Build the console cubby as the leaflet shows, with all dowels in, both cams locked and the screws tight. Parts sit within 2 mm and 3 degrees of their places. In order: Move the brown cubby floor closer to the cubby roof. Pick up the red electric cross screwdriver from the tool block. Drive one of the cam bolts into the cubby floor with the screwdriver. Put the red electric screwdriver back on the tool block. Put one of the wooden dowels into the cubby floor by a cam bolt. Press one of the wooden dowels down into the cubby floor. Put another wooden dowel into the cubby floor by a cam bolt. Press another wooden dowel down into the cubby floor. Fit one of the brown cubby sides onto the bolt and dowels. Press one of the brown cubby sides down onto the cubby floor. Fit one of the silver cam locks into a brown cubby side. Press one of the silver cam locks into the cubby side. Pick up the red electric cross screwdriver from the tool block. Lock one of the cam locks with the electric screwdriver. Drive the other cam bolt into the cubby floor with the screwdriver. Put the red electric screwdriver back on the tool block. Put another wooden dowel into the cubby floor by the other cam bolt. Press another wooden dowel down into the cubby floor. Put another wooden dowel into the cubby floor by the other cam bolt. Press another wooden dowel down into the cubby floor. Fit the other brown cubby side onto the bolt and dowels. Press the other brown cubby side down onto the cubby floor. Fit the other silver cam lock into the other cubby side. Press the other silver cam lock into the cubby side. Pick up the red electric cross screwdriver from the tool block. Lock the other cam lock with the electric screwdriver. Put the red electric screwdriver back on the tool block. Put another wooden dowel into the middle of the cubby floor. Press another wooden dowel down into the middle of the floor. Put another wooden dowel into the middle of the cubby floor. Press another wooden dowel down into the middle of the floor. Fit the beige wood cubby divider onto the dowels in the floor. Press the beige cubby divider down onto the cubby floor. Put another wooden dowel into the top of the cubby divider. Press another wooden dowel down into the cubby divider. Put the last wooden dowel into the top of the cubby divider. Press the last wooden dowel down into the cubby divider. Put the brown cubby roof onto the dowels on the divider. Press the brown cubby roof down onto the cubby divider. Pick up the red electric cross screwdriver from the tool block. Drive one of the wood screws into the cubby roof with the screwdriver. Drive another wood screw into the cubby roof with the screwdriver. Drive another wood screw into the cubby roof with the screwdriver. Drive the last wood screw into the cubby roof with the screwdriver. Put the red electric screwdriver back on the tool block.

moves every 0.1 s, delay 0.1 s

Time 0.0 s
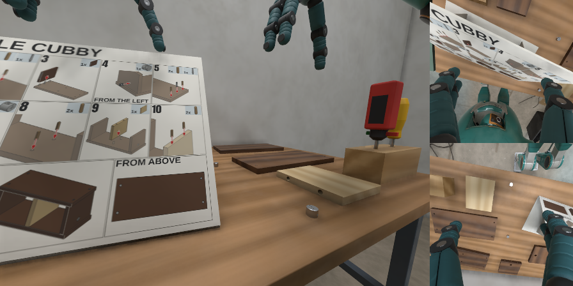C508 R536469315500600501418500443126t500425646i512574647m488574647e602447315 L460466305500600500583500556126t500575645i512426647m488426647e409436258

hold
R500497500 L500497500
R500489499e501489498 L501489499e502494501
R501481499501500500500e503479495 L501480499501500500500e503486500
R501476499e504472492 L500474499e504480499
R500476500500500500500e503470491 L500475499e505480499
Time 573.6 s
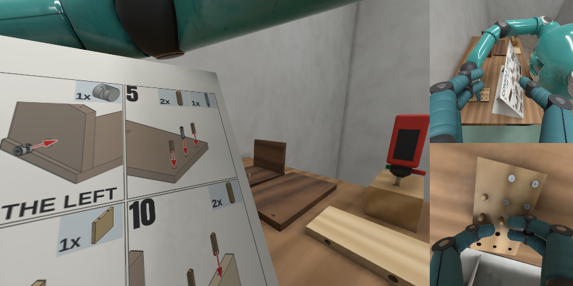C508 R410542291500600500564500577017t500482629i512517631m488516631e482467300 L397447243575546548554499416057t500538646i512464646m488464647e386444152

R500503500
hold
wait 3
R501500500
hold
R500500500
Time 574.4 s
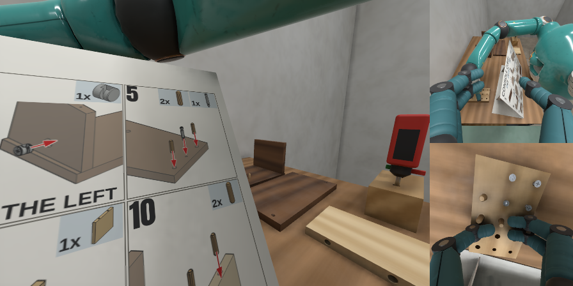C508 R410543291500600500564500577017t500482629i512517631m488516631e482468300 L397447243575546548554499416057t500538646i512464646m488464647e386444152

hold
Rt500504500i500495500m500495500
hold
Rt500504500i500495500m500495500
Rt500504500i500496500m500497500
Rt500501500i500499500m500499500
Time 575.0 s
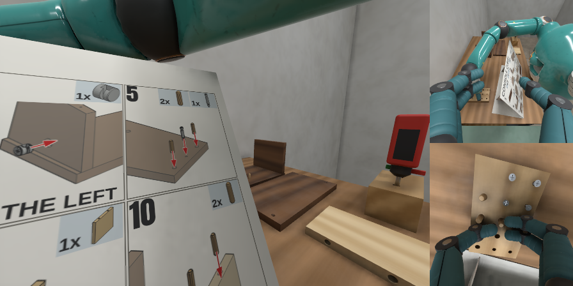C508 R410543291500600500564500577008t500486630i512512631m488511631e482468300 L397447243575546548554499416057t500538646i512464646m488464647e386444152

Rt500501499i500498499m500498499
Rt500502500i500499500m500499500
Rt500501499i500499499m500499499
Rt500503499i500497499m500497499
Rt500501500i500500501m500500501
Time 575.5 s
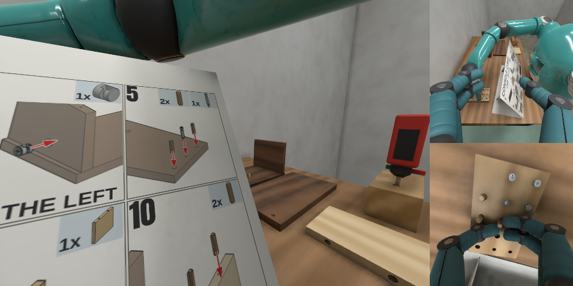C508 R410543290500600500564500577003t500489629i512510630m488510630e482468300 L397447243575546548554499416057t500538646i512464646m488464647e386444152

R500498500t500500501i500500501m500500501
R500494500
R500489500
R500487500
R500486500
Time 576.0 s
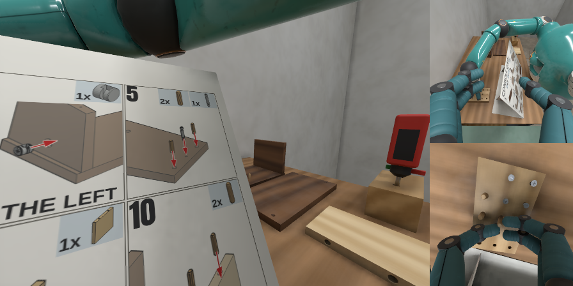C508 R410540290500600500564500577003t500489630i512510631m488509631e482466300 L397447243575546548554499416057t500538646i512464646m488464647e386444152

R500485500
R500488500
R500495500
hold
R500500500
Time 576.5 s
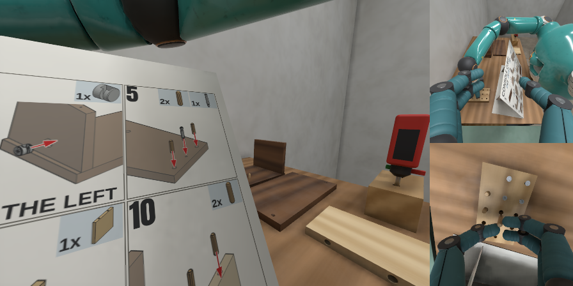C508 R410534290500600500564500577003t500489630i512510631m488509631e482463301 L397447243575546548554499416057t500538646i512464646m488464647e386444152

hold
R500496500500501500500
R500489501
R502476502500503500500e504481501
R505461505500505500500e508473504
R511450510501507500500
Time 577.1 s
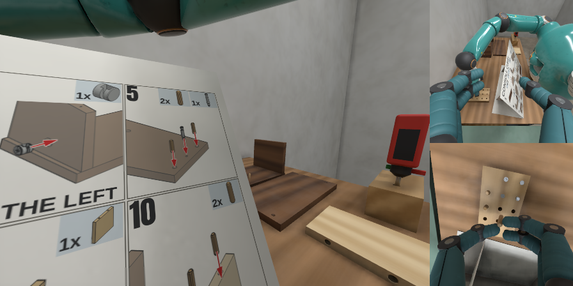C508 R411526291500600500567500574003t500489630i512510631m488509631e483459301 L397447243575546548554499416057t500538646i512464646m488464647e386444152

R519447516500508500500
R527450522500508500500
R533457528500508499500
R538464532499508499500
R542471536499508500500
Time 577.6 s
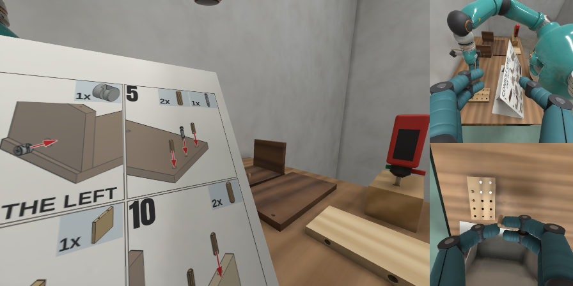C508 R424500302499600501577500564003t500489630i512510631m488509631e496442310 L397447243575546548554499416057t500538646i512464646m488464647e386444152

R545478538500508500500
R546483539500508499500e545488521
R546488539500508499500e546491518
R547491540500508499500e547494516
R548494541500507499500e546498514
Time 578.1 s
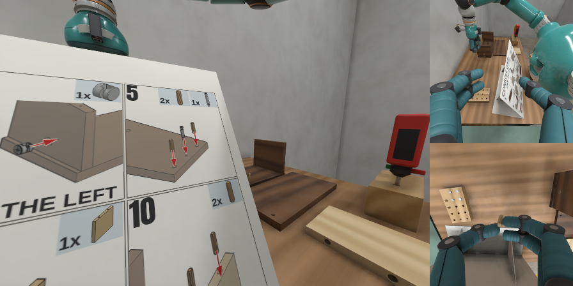C508 R449490323499600500586501551003t500489630i512510631m488509631e521434323 L397447243575546548554499416057t500538646i512464646m488464647e386444152

R548497541500507499500e546501511
R548500540500508499500e544504509
R548501540500508500500e542505507
R548504540500508500500e540507505
R548508540500508499500e537507502
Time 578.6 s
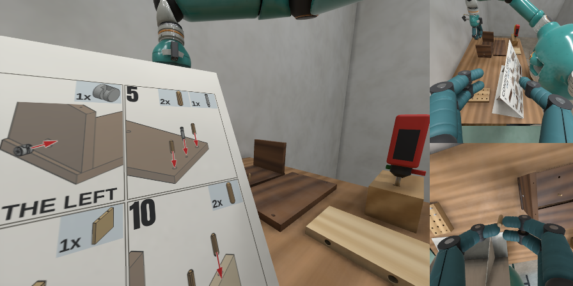C508 R476489345499600500592501538003t500489630i512510631m488509631e547435329 L397447243575546548554499416057t500538646i512464646m488464647e386444152

R547510540500508499500
R546513539500508500500
R545519538500508500500
R544525537501508500500
R541532534501508499500
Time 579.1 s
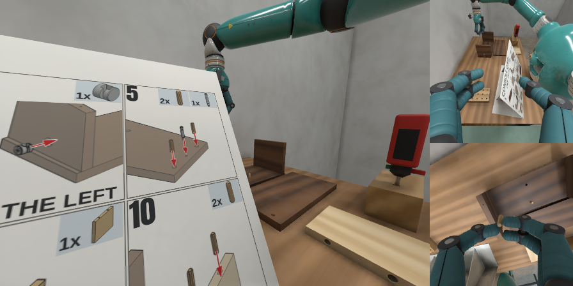C508 R502497367499600500597501523003t500489630i512510631m488509631e565441330 L397447243575546548554499416057t500538646i512464646m488464647e386444152

R536539530500508499500
R530546525500508500500e510515502
R523553519501507500500e506516503
R515554512501507500500e501516504
R508549506500506500500
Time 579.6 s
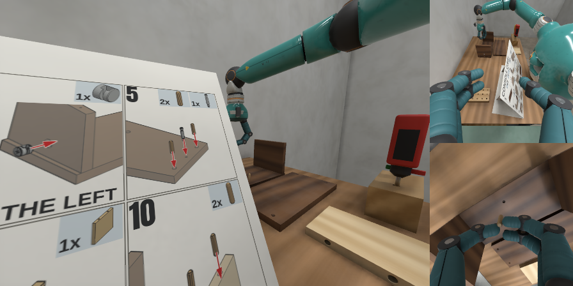C508 R519522380500600500600500509003t500489630i512510631m488509631e572450331 L397447243575546548554499416057t500538646i512464646m488464647e386444152

R502538502500504500500
R500526500
R500515500
R500506500
hold
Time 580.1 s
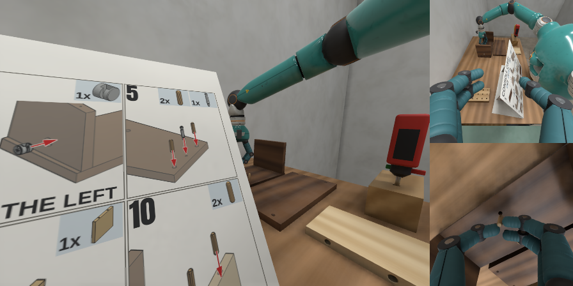C508 R520538382500600500600500504003t500489630i512510631m488509631e571456333 L397447243575546548554499416057t500538646i512464646m488464647e386444152

hold
R500502499500500502500
R500505499500500504500
R501507499500500504500
R500507499500500503500
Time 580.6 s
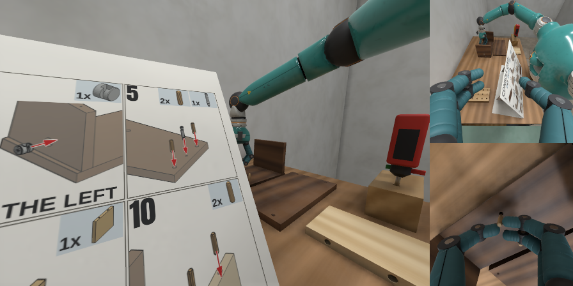C508 R520539381496600500600504504003t500489630i512510631m488509631e572457333 L397447243575546548554499416057t500538646i512464646m488464647e386444152

R499506499500500502500
R500505500
R501504500
R500503500
R500503500
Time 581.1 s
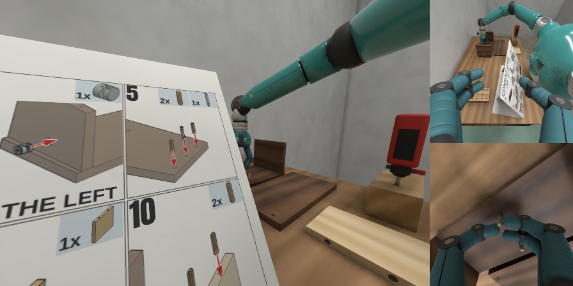C508 R520542381494600500600506504003t500489630i512510631m488509631e573458332 L397447243575546548554499416057t500538646i512464646m488464647e386444152

R500504500
R500504500
R500504500
hold
hold
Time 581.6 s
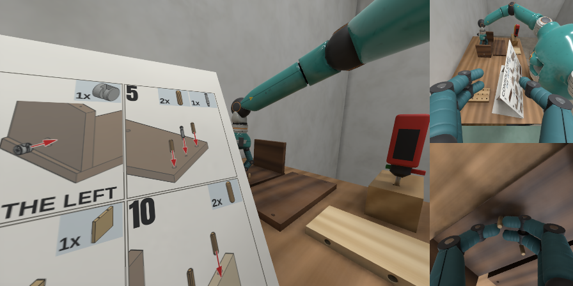C508 R520544381494600500600506504003t500489630i512510631m488509631e573459333 L397447243575546548554499416057t500538646i512464646m488464647e386444152

Ri500500499
hold
hold
hold
hold
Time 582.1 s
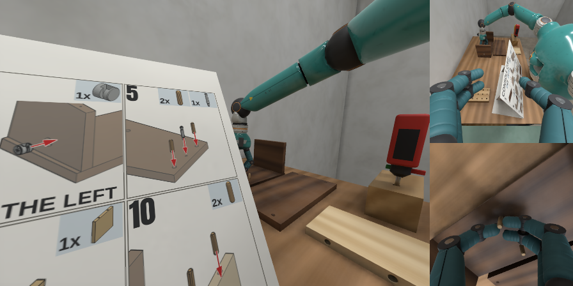C508 R520544381494600500600506504003t500489630i512510630m488509631e573459333 L397447243575546548554499416057t500538646i512464646m488464647e386444152

Rt500496500i500504500m500505500
Rt500493500i500507500m500508500
hold
Rm500504500
hold
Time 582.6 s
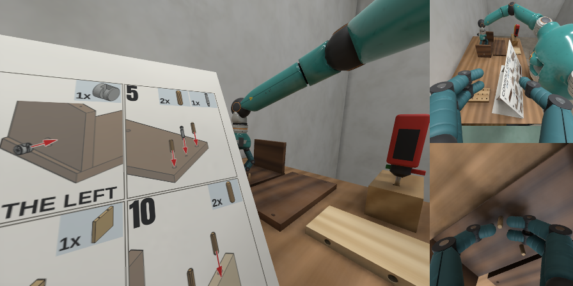C508 R520544381494600500600506504015t500483630i512516630m488516631e573459333 L397447243575546548554499416057t500538646i512464646m488464647e386444152

hold
R500499500
R500495500500500499500
R500491500500500497500
R501488501500500496500
R504489503500500496500
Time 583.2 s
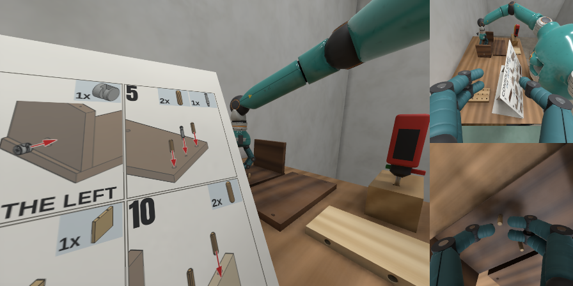C508 R520542381497600500600503504017t500482630i512517630m488517631e572458333 L397447243575546548554499416057t500538646i512464646m488464647e386444152

R509494505
R512499506
R509503504
R504506501
R500508500
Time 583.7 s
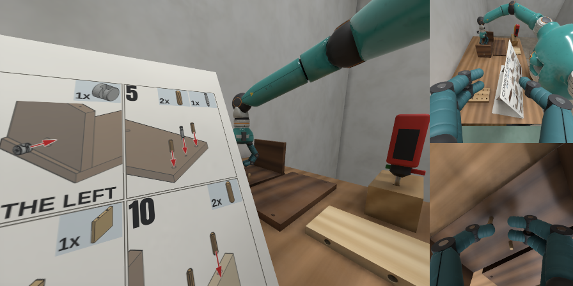C508 R524540383500600500600500504017t500482630i512517630m488517631e573458332 L397447243575546548554499416057t500538646i512464646m488464647e386444152

R500509500
R501510500
R501510500
R502511500t500498503
R503513500t500497504
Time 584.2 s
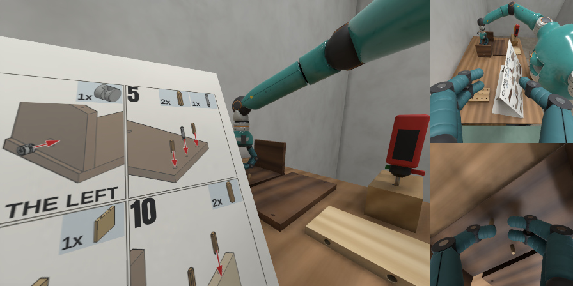C508 R524542384499600501600501504015t500484626i512517630m488517631e573459333 L397447243575546548554499416057t500538646i512464646m488464647e386444152

R503513500t500497505
R503513500t500496506
R504514500t500495507
R504514500t500494508
Rt500493509
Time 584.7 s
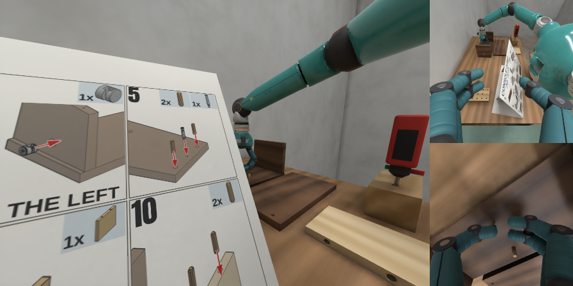C508 R523544384498600501600502504013t500486625i512517630m488517631e572460333 L397447243575546548554499416057t500538646i512464646m488464647e386444152

Rt500492509
Rt500491510
Rt500490511
Rt500489511
Rt500488511
R504514500t500488511 Lt500504500i500496500m500496500
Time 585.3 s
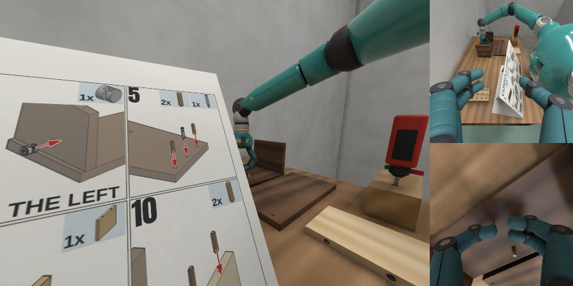C508 R523543384497600501600502504014t500485626i512517630m488517631e573460333 L397447243575546548554499416057t500538646i512464646m488464647e386444153

R504508500t500487512 Lt500512500i500487500m500487500
R504501500t500486512 Lt500520500i500480500m500480500
R502490500 Lt500523500i500475500m500475500
R499477500e500487498 L500500501499500500500t500523500i500475500m500478500
R498461500t500495502 Li500482499m500483499
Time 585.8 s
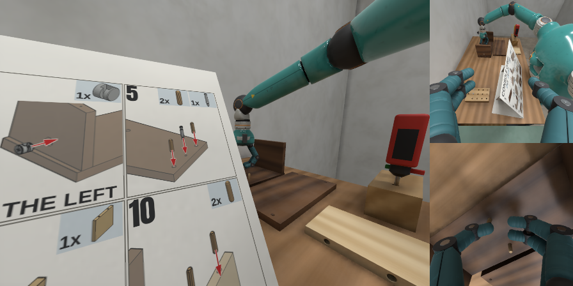C508 R525540383499600500600501504022t500477636i512517630m488517631e574458332 L397447243575546548554499416096t500557646i512444647m488444648e386444152

R500450500t500507494 L500500499499499500500m500490499
R501446500t500510492 Lt500505499
R500443501t500508493 L500500500499499500500
R500447500
R499453500 L500500500499500500500
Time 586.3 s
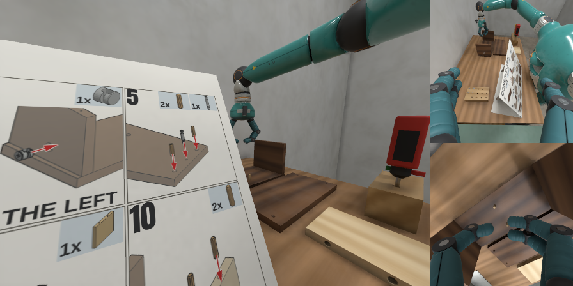C508 R524515383499600500600501504019t500481631i512517630m488517631e576450329 L397447242574547548555498417126t500575645i512426646m488426647e387444152

R499467500
R500481500
R500491501
hold
hold
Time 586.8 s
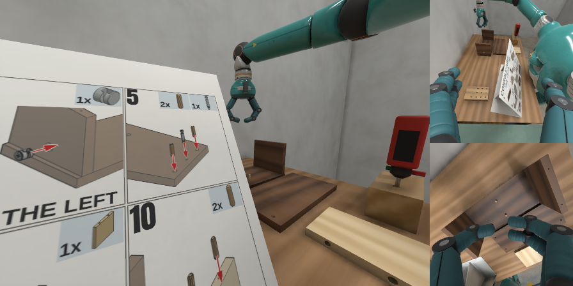C508 R524499383499600500600501504017t500482630i512517630m488517631e575445328 L397447242574548547555497417126t500575645i512426646m488426647e386444152

hold
hold
hold
R500502500
hold
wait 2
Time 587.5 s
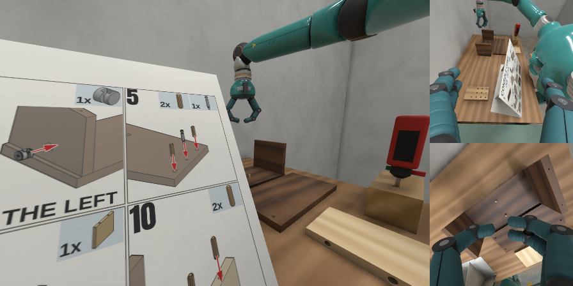C508 R524499383499600500600501504017t500482630i512517630m488517631e575445329 L397447242574547547555497417126t500575645i512426646m488426647e386444152

B499499500
B498496500
B496492500
L501500501 B493487500
B491483500
B489480500
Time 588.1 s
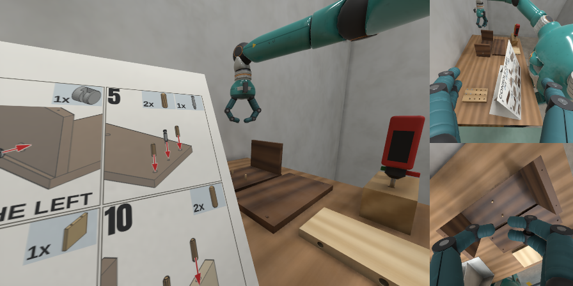C508 R524499383500600500600500504017t500482630i512517630m488517631e574445328 L397448243574547547555497417126t500575645i512426646m488426647e385444152

R501500500 B487477500
B485473501
B484470501
B483468500
B481466500
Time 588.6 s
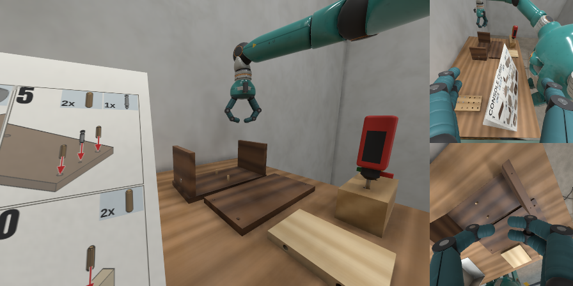C508 R525499383499600500600501504017t500482630i512517630m488517631e573445328 L397447243574547547555497417126t500575645i512426646m488426647e384444152

B480464500
B480463500
B480463500
B479463501
B479463501
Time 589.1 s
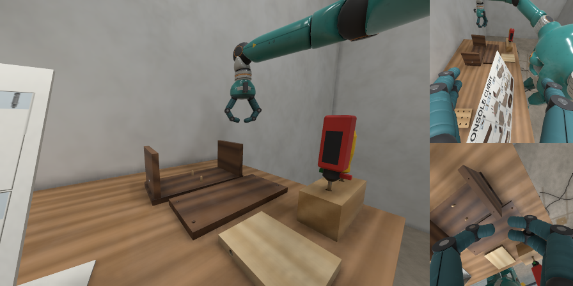C508 R524499383499600500600501504017t500482630i512517630m488517631e572445328 L397447243574547547555497417126t500575645i512426646m488426647e384444152

B480464500
B481465500
B482466500
B483468500
B485471500
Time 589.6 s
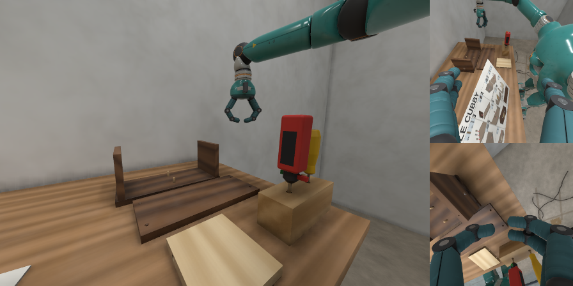C508 R524499383499600500600501504017t500482630i512517630m488517631e573445328 L397447243574547547555497417126t500575645i512426646m488426647e384444152

B486475501
B488478501
B490481500
B492485500
B494489500
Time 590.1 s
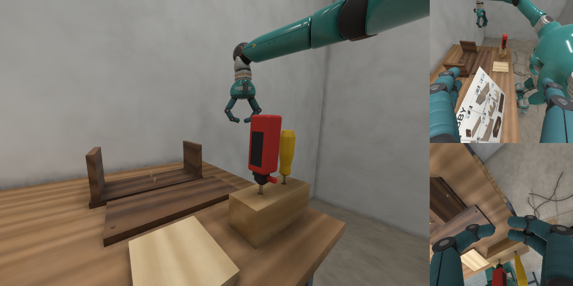C508 R524499383499600500600501504017t500482630i512517630m488517631e574445328 L397447243574548547555497417126t500575645i512426646m488426647e385444152

B496493500
hold
hold
hold
L506502504497499500500
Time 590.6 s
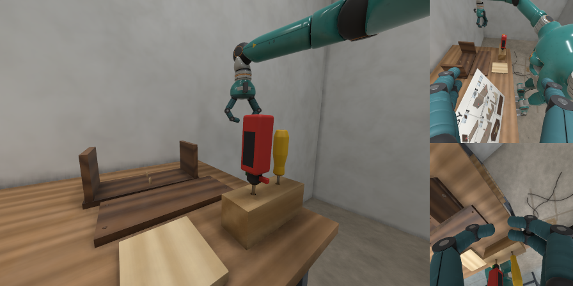C508 R524499383499600500600501504017t500482630i512517630m488517631e575445329 L397447243574547547555497417126t500575645i512426646m488426647e386444152

L515505509494497501500
L525508516490495501500
L533512522486493501500
L540516527483490502500
L545518530481488503500
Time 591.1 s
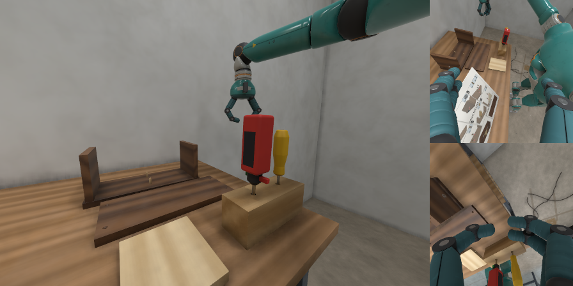C508 R524499383500600500600500504017t500482630i512517630m488517631e575445329 L409452251569557544562483424126t500575645i512426646m488426647e384445155

L547519531480487503500
L547521531481487503500e483506551
L547523530482486503500e488501554
L546524530482485504500e493497560
L545526530483484504500e500493564
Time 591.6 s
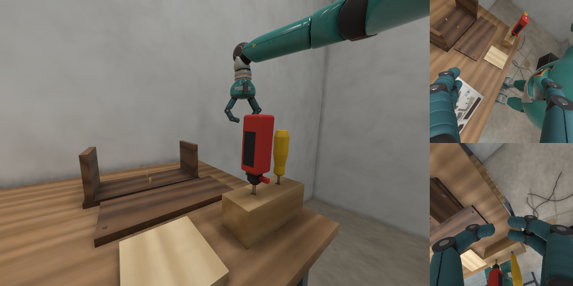C508 R524499383500600500600500504017t500482630i512517630m488517631e575445329 L435464267555576535580465451126t500575645i512426646m488426647e375449180

L545528529484483505500
L543531528484483505500
L542533528485482505500
L540535527486482506500e526488560
L538538525486482507500
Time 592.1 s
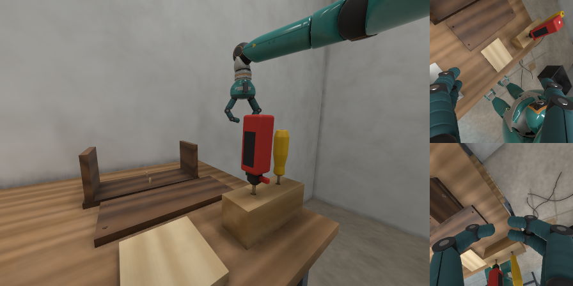C508 R524499383500600500600500504017t500482630i512517630m488517631e575445328 L459482282537590523593464489126t500575645i512426646m488426647e381445216

L535541524487481507500
L532545522488480508500
L528549519489480508500
L524552517490481508500
L519554514491481509500e538511535
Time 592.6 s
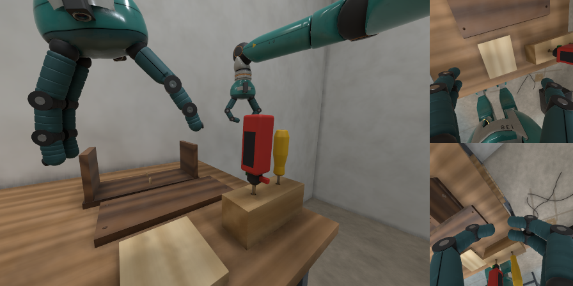C508 R524499383500600500600500504017t500482630i512517630m488517631e575445328 L476506293517598510594481529126t500575645i512426646m488426647e401443246

L513555510492481510500
L508549506494484508500
L504540503496488506500
L501529501
L500519500500498501500
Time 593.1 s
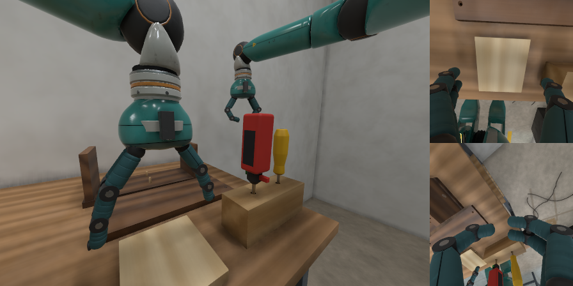C508 R524498383499600500600501504017t500482630i512517630m488517631e575445329 L482532297500600500583500556126t500575645i512426646m488426647e418452261

L499509500
hold
L500500499
hold
L500501500
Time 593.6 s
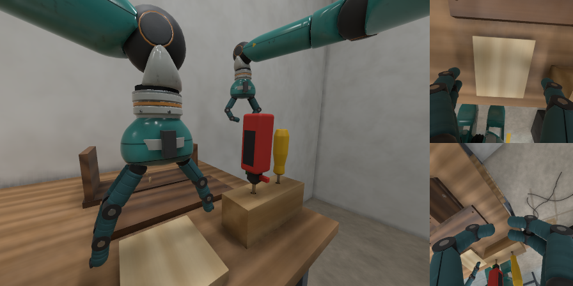C508 R524498383499600500600501504017t500482630i512517630m488517631e575445329 L481536297500600500582500557126t500575645i512426646m488426647e419454262

L501505500500501500500
L502511499
L502516498500501500500
L502518499
L502518499
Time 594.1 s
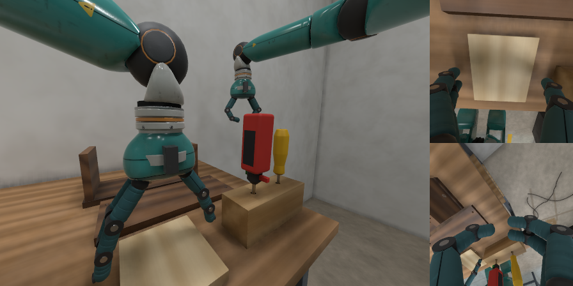C508 R524498383499600500600501504017t500482630i512517630m488517631e575445329 L482541296500600500583500556126t500575645i512426646m488426647e419457263

L501517500
L500514500
L500511500
L500506500
hold
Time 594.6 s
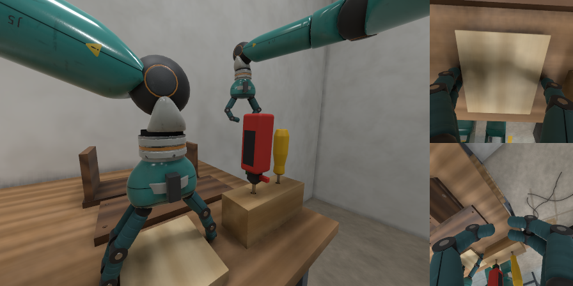C508 R524498383499600500600501504017t500482630i512517630m488517631e575445329 L483549296500600500583500556126t500575645i512426646m488426647e420462264

hold
Lt500495500i500505500m500504500
Lt500494500i500506500m500505500
Lt500495500i500505500m500505500
Lt500496500i500505500m500504500
Lt500497500i500506500m500504500
Lt500497500i500500501m500504500
Lt500500501i500501501m500499500
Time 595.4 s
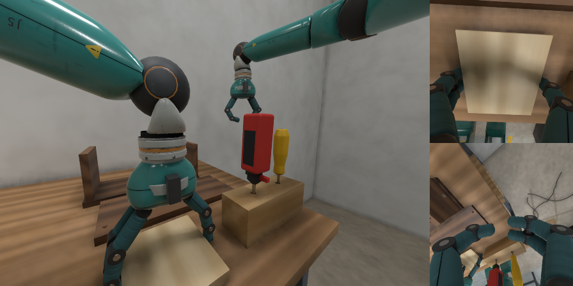C508 R524498383499600500600501504017t500482630i512517630m488517631e575445329 L483549296500600500583500556117t500568645i512434646m488434647e420462264

Lt500496502i500505501m500502501
Lt500492502i500508501m500505501
Lt500491502m500506501
Li500507501m500506501
Lt500489502i500509502m500508502
Lt500481503i500516503m500514503
Lt500475503i500520503m500518503
L499496500i500521503m500518503
L500491500t500475502i500521502m500519502
L500485500
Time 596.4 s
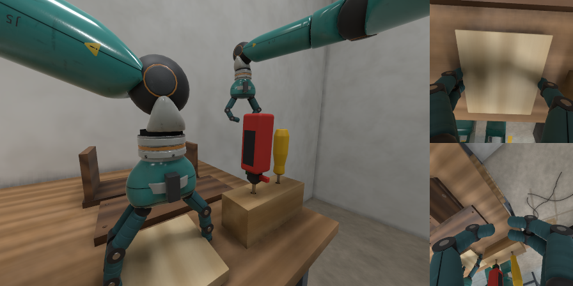C508 R524498383499600500600501504017t500482630i512517630m488517631e575445329 L482548296500600500583500556114t500566646i512435647m488435647e420462264

L500482500
L501483500
L501488500
L500493500
hold
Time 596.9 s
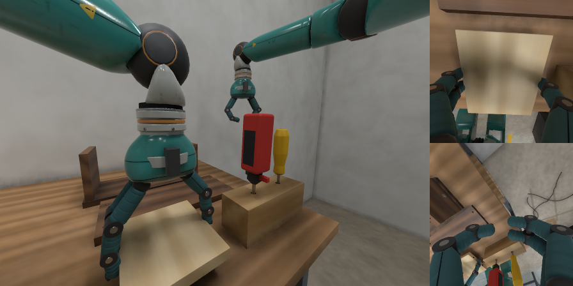C508 R524498383499600500600501504017t500482630i512517630m488517631e575445329 L483540296500600500583500556114t500567646i512436647m488436647e420458263

hold
L500500500
L500499500
L499494501502501497500
L497487502505501493500e484491490
L493474503509500487500e469488480
R500500500499499501500 L491460505512500482500
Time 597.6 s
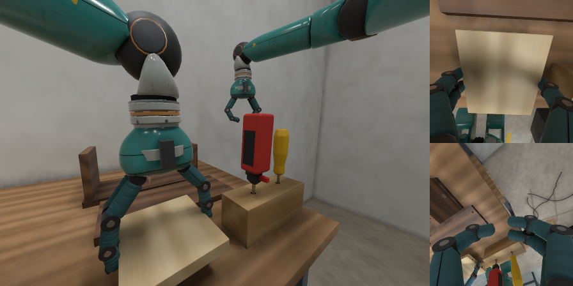C508 R525499383499600500600501504017t500482630i512517630m488517631e575445328 L482537297505600503583494555114t500567646i512436647m488436647e416456261

L489452505515500478500
R500499500500499501500 L489447507516500476500
L489449506516500476500
L490455506514500479500
R500500500499500501500 L493468505510500485500
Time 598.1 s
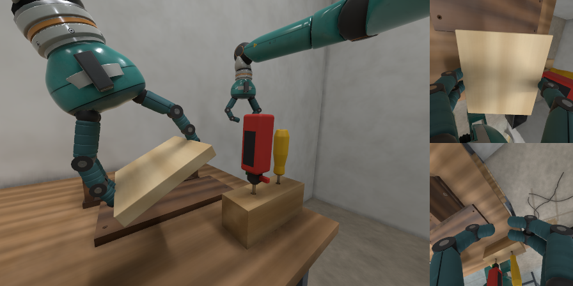C508 R525499383498600499600502505017t500482630i512517630m488517631e575446329 L478511301543585530571447547114t500566646i512435646m488435647e391454240

L497480503506500491500
L499491502503501495500
hold
hold
hold
